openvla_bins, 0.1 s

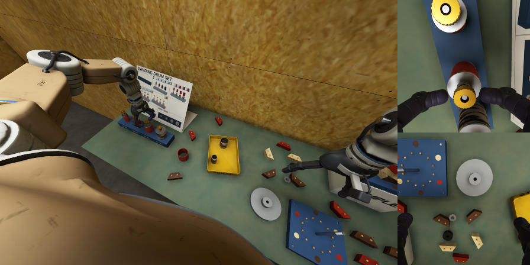R 338 144 391, 0 62 78, -88 -37 29, 126, tips 0 -74 146, 0 74 147. L -294 -52 750, 0 62 78, 58 -64 51, 34, tips 0 26 130, 0 -25 130. Base. Head 28 51. Camera 659, 0 -62 -78

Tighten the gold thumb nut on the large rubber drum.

128 128 128 128 128 128 255 128 128 128 128 128 128 128 128 128 128 102 95 71 128 128 128 128 128 128 128 128 128 128 128
